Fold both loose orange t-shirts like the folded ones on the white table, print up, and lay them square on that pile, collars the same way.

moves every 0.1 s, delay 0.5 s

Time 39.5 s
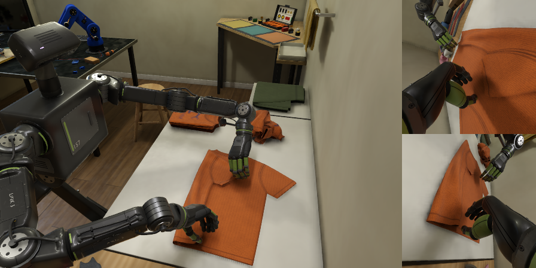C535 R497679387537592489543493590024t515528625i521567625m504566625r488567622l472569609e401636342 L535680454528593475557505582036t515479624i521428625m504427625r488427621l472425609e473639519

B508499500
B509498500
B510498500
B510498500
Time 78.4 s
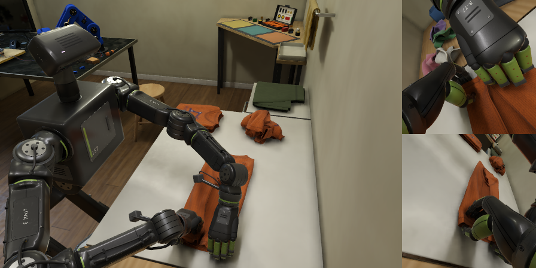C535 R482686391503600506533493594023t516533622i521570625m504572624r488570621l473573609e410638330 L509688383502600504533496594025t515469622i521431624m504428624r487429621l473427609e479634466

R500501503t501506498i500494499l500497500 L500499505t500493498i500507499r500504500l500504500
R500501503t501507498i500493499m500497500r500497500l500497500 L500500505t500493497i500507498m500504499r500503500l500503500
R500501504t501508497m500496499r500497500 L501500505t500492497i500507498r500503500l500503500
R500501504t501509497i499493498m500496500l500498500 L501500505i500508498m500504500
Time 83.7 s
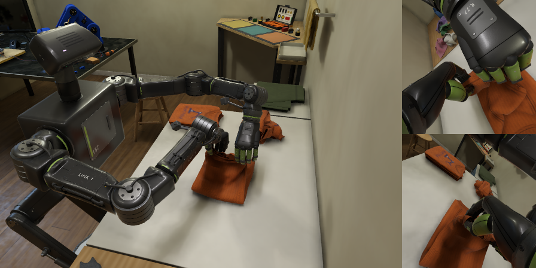C535 R506660461504599512533488594000t516543622i521559626m504558625r487553622l473554609e456627370 L533661452503599510532489594000t517456622i522440626m504443625r487446621l472445609e492621521

R505518521502500499500 L505517521502500499500
R504516518502500499500 L504516518502500499500
R503515515502500499500e502505515 L504515516502500499500
R502511511502500499500e502498510 L502511511502500500500
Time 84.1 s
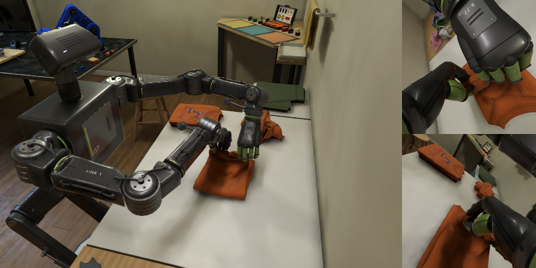C535 R510666473505599514533485593000t516543622i521559626m504558625r487553622l473554609e460630380 L537667463504599512532487594000t517456622i522440626m504443625r487446621l472445609e491623527

R501508507e501498507 L501508507
R500504503 L500504503501500499500
hold
hold
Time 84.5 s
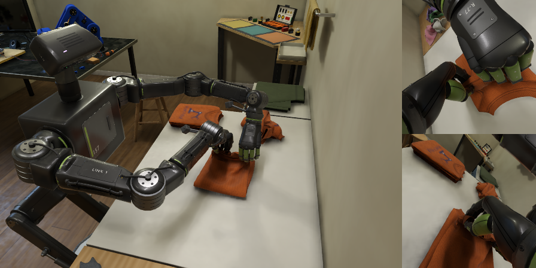C535 R513674482506598517533482593000t516543622i521559626m504558625r487553622l473554609e461635388 L539675472505599515532484593000t517456622i522440626m504443625r487446621l472445609e489626531

L499498499500500500500
hold
hold
hold
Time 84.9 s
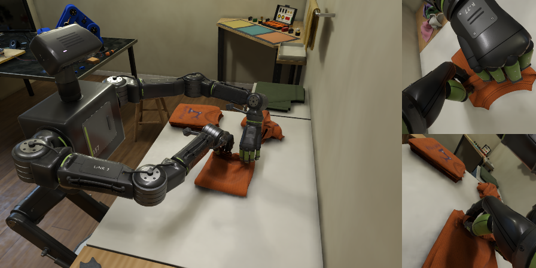C535 R514678485506598518533481593000t516543622i521559626m504558625r487553622l473554609e462635392 L540679475506598517532482593000t517456622i522440625m504443625r487446621l472445609e489628533

R499498498
L499498498
hold
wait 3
Rt501512495i499489496m501496498r500502500l499502501 Lt500489495i499510496m500503498r500498501l500498501
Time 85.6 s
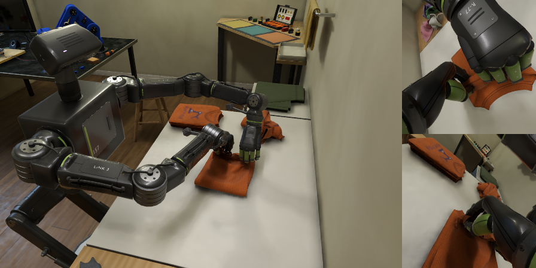C535 R514678485506598518533481593000t516543622i521559626m504558625r487553622l473554609e462635391 L540679475506598517532482593000t517456622i522440625m504443625r487446621l472445609e489628532

Rt500496500i500501499m500506500r500510501l498511502 Lt498505500i499498499m500493500r500489501l499489502
R498498499t499478502i500515500m500518500r500521500l499519501 Lt498523502i499485500m500484500r500481501l500478501
Rt499472503i500520500m500516500r500523499l501519500 Lt498529503i500481501m500484501r500479499l501478499
Rt499475502i500518500m500515500l501513499 Lt499525502i500483501m500485501l501486499
Rt499488500i500508500r500508499l501510499 Lt499512500i500493499r500491499l501493499
Li500498500
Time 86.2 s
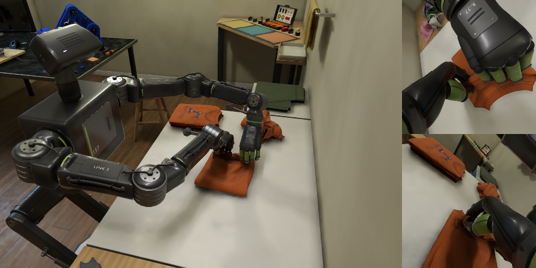C535 R514677484506598518533481593001t516543622i521559626m504558625r487554622l472556610e462635391 L541678475506598517532482593000t517456622i521440625m504442625r487445622l472444610e489628532

hold
hold
hold
L498498499
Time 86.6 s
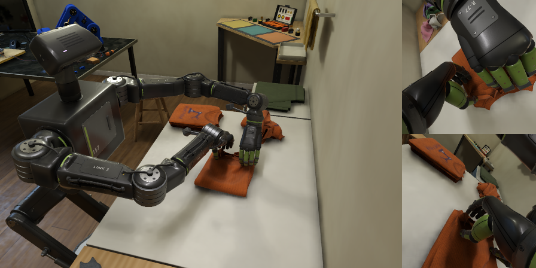C535 R514677484506598518532481593049t515515625i521579626m504578625r487579621l472578610e462635391 L541678475506598517532482593049t515485624i521421626m504422626r487422621l472420610e489628532

hold
R499498499
L499497499
R499497499
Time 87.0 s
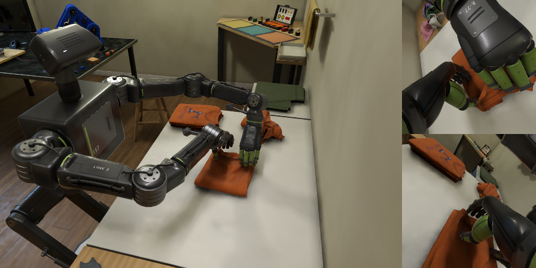C535 R514677484506598518532481593050t515514624i521579626m504579625r487580621l472582610e462635391 L541678475506598517532482593050t515486624i521420626m504421626r487420621l473418610e489628532

L499497499
R498497499
R498497499501500499500 L498497499501500500500
R498497498502500499500 L498497498
R498497497503500499500 L498497497502500499500
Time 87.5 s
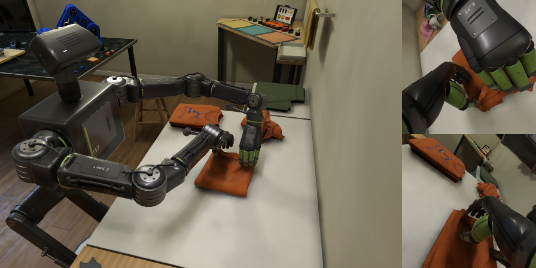C535 R514677484506598518533481593050t515514624i521579626m504579625r487580621l473582610e462635391 L540678475506598517532482593050t515486624i521421626m504421626r487420621l473418610e489627532

R498497497503500499500 L498497497503500499500
R498498497503500499500 L497497497503500499500
R498498497503500499500 L497497497502500499500
R498498497503500499500 L497497498502500499500
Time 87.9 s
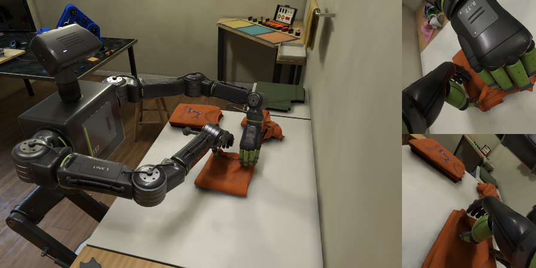C535 R514676484507598519532480592050t515514624i521579626m504579625r487580621l473582610e461635390 L540677475506598517532482593050t515486624i521421626m504421626r487420621l473418610e489627532

R498498497502500499500 L497497498
R498498498502500499500 L498497498501500499500
L498498498501500500500
L498499499501500500500
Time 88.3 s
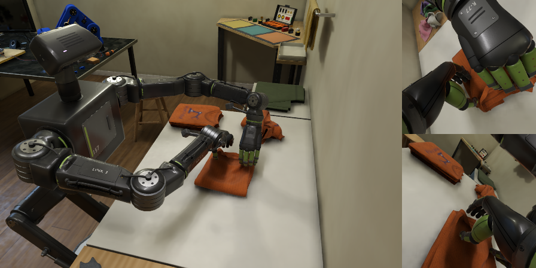C535 R514676483508597522532476592050t515514624i521579626m504579625r487580621l473582610e461636388 L540677474507598521532478592050t515486624i521421626m504421626r487420621l473418610e489626531

hold
R499499499
hold
L499498499
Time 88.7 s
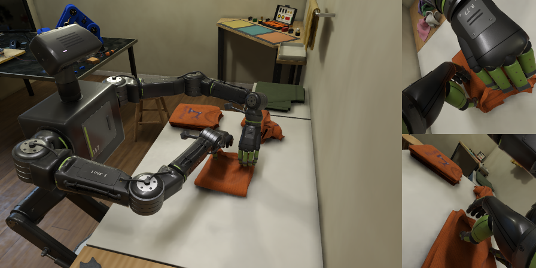C535 R513675483509596526532472591050t515514624i521579626m504579625r487580621l473582610e460637386 L540676473508597522532476592050t515486624i521421626m504421626r487420621l473418610e490626531

L499499500
R499499501501500500500 L498499502
R500499504 L497500506
R500500507502500499500 L497501509
R501500508503500499500 L498502510
R501501509504500499500 L499503511
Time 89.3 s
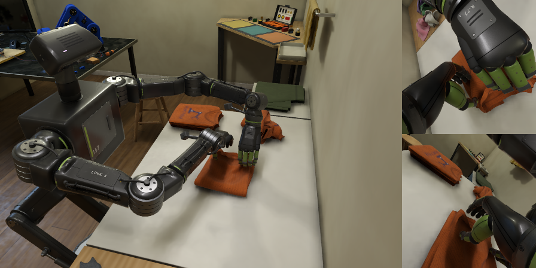C535 R513675483509596526532472591050t515514624i521579626m504579625r487580621l473582610e460638386 L539676473508597523532475592050t515486624i521421626m504421626r487420621l473418610e490625530

R502500510504500498500 L500503512e498500506
R502501510504500498500e501502508 L500502512e498498506
R502501510504500498500e501500507 L502501512
R502501510504500498500e501501508 L503502512
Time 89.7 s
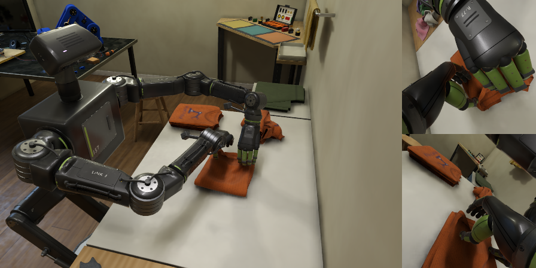C535 R514675484510596528532471590050t515514624i521579626m504579625r487580621l472582610e460639387 L539677475508597523532475592050t515486624i521421626m504421626r487420621l473418610e489626533

R502502511504500499500e500505510 L503502512
R503502511504500499500 L503501512
R502501512504500498500 L503501512
R503500511503500498500 L503501513
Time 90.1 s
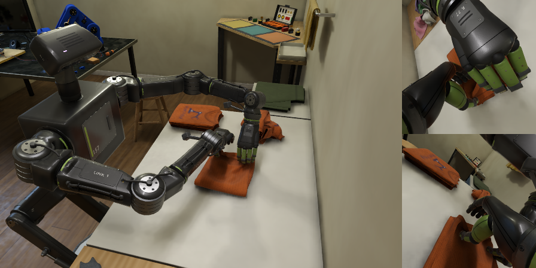C535 R515676489511594533531465588050t515514624i521579626m504579625r487580621l472582610e460641390 L539678481508597523532475592050t515486624i521421626m504421626r487420621l473418610e488626536

R503500512503500499500 L504501513
R503500513503500499500e501499515 L504500513
R503500514503500499500e501497515 L504500513
R504499512502501499500e500501516 L503500513
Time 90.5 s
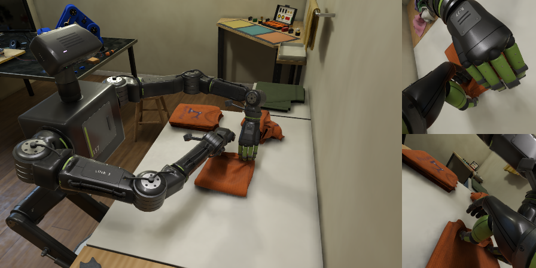C535 R517677494513591538530459586050t515514624i521579626m504579625r487580621l473582610e460642394 L541679486508597523532476592050t515486624i521421626m504421626r487420621l473418610e487626538

R503499511502500499500e498506516 L503500512
R502499510503500499500e498506514 L503499511
R501499508503500499500 L502499509
R500498505 L501498507
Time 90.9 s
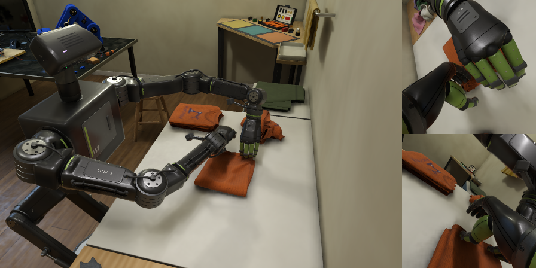C535 R519678500514589543529455584050t515514624i521579626m504579625r487580621l473582610e460644399 L543680492508597523532475592050t515486624i521421626m504421626r487420621l473418610e487627539

R500494503501500499500e501495505 L501494505
R499490502e502490501 L500489504
R498486501e503488500 L500485503
R497484501 L499484502
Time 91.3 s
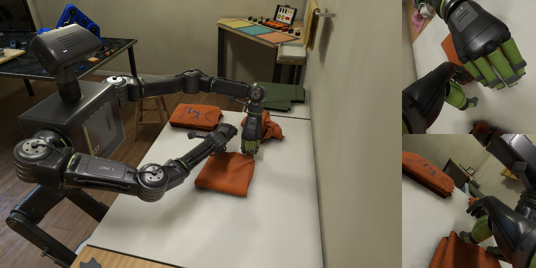C535 R521678506516587546529451582050t515514624i521579626m504579625r487580621l473582610e460646406 L546681498508597523532476592050t515486624i521421626m504421626r487420621l473418610e486627540

R497484501 L499484501
R497487500 L499487500
R498491499 L499492500
L498496499
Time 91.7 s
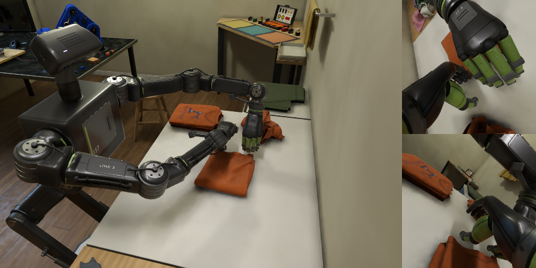C535 R522676507517587547528450582050t515514624i521579626m504579625r487580621l473582610e460644406 L546679500508597523532475592050t515486624i521421626m504421626r487420621l473418610e486626540

hold
hold
hold
B499503496
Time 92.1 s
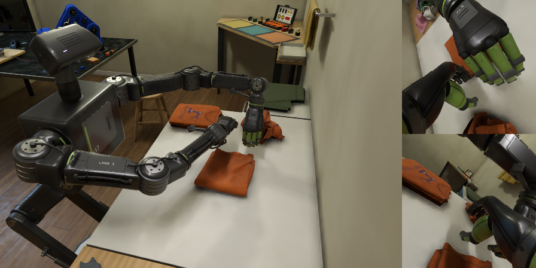C535 R521671508517587547528450582050t515514624i521579626m504579625r487580621l473582610e462639405 L547673501508597523532475592050t515486624i521421626m504421626r487420621l473418610e486624540

B495511485
B490523470
B486535455
B482545443
B480551435
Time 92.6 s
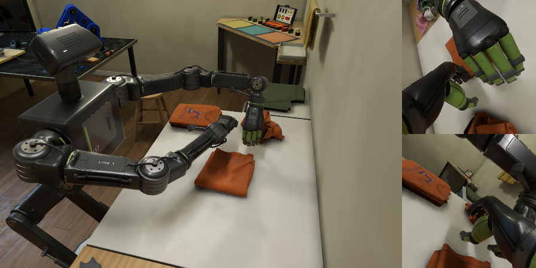C535 R521670508516587547528450582050t515514624i521579626m504579625r487580621l473582610e462639405 L546673501508597523532475592050t515486624i521421626m504421626r487420621l473418610e486623540

L500499500 B480553432
B480553432
B481549436
B483543444
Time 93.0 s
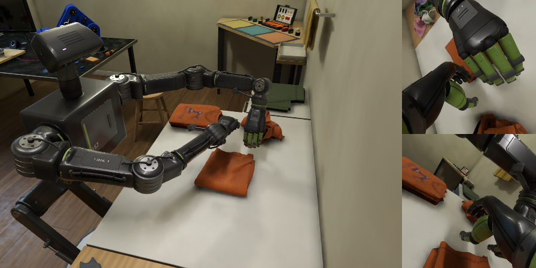C535 R523670506520586546535450579050t515514624i521579626m504579625r487580621l473582610e456639409 L548672497510597523539475589050t515486624i521421626m504421626r487420621l473418610e491623542

B487534456
B491522472
B496510487
hold
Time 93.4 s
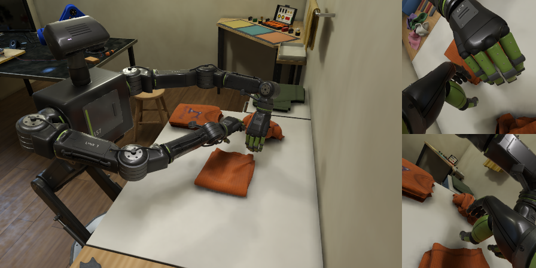C535 R530670502530587540552450570050t515514624i521579626m504579625r487580621l473582610e441639424 L552673488514597520558476578050t515486624i521421626m504421626r487420621l473418610e508623543

hold
hold
hold
hold
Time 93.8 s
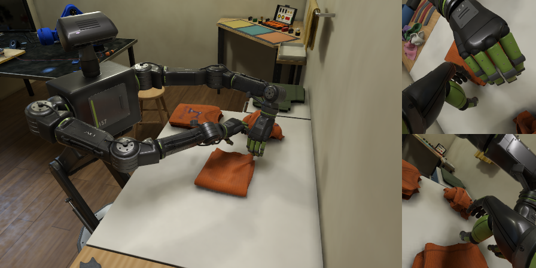C535 R533670500534587536559450563050t515514624i521579626m504579625r487580621l473582610e436639430 L553673484516597518566476571050t515486624i521421626m504421626r487420621l473418610e514623543

hold
hold
hold
R495497498499503501500 L498498498
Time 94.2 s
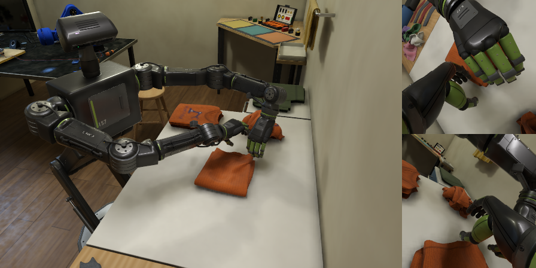C535 R532670498534586537559450563050t515514624i521579626m504579625r487580621l473582610e436639430 L553672482517597518566475571050t515486624i521421626m504421626r487420621l473418610e514623543

R491496497499506502500 L498497497
R486495495498508503500 L497496494499499500500
R484495493498509503500e496464484 L496496492499499501500
R483495492498510504500e497467488 L496497492499499501500
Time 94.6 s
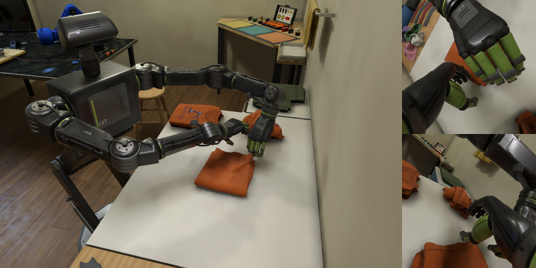C535 R533670499534587536559450563050t515514624i521579626m504579625r487580621l473582610e437639430 L553673483517597518566475571050t515486624i521421626m504421626r487420621l473418610e514623543

R483496493499510505500e497472492 L496497492
R483497494499510505500e495486491 L496497493
R483495494499511504500 L497496491499499500500
R481497491498513505500 L496498489499499501500
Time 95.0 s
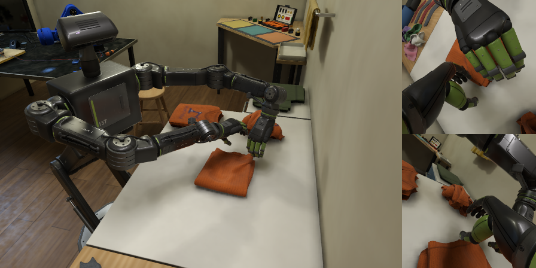C535 R530669498534588532565453559050t515514624i521579626m504579625r487580621l473582610e436631425 L553672481516597518566476571050t515486624i521421626m504421626r487420621l473418610e514623542

R481494489497515506500e493515490 L495496487499499501500e500499493
R481495487497516506500e496517494 L495496487499499501500
R481496487497516506500e497511496 L495497487499499501500
R483496487497516506500e499503499 L495497486498498501500
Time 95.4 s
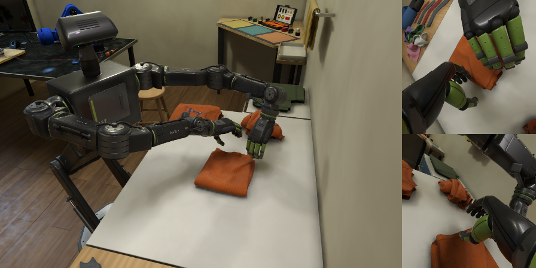C535 R523668494533591525576459550050t515514624i521579626m504579625r487580621l473582610e434619420 L552671478515597517566477572050t515486624i521421626m504421626r487420621l473418610e514623540

R484497487497516507500e501495501 L495498486
R486498487497516507500 L495498486499499501500
R487499487497517506500 L494499485499499501500
R488498486499517505500 L494498485499498502500
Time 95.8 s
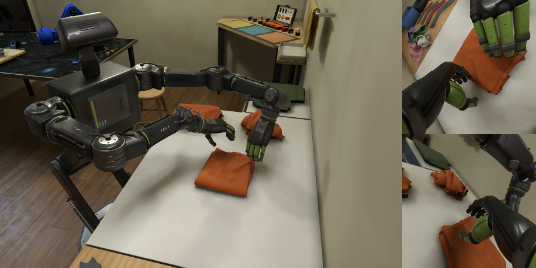C535 R515667489530594515588467534050t515514624i521579626m504579625r487580621l473582610e430626415 L550670473513598516565479573050t515486624i521421626m504421626r487420621l473418610e514623536

R488499485501517505500 L493499484500498503500
R488500484501518505500 L492499483501499503500
R488500484501518504500 L491499482501499503500
R489500484501518504500e501496501 L491499483500498502500
